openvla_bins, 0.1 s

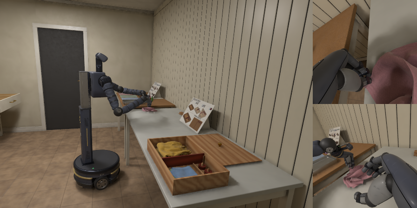R -141 -29 2206, -41 37 83, 77 -35 53, 49, tips 15 15 124, 21 79 125, 4 79 125, -12 80 122, -28 82 109. L -97 40 2556, -5 98 20, -73 10 -67, 0, tips 16 -41 125, 22 -51 126, 3 -46 125, -13 -47 122, -28 -49 109. Base. Camera 605, 4 -98 -21

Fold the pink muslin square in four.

128 128 128 128 128 128 131 128 128 128 128 128 128 128 128 128 128 128 128 128 128 128 129 124 125 128 128 128 0 128 128 128 128 128 128 128 128 128 128 128 128 128 128 128 128 128 128
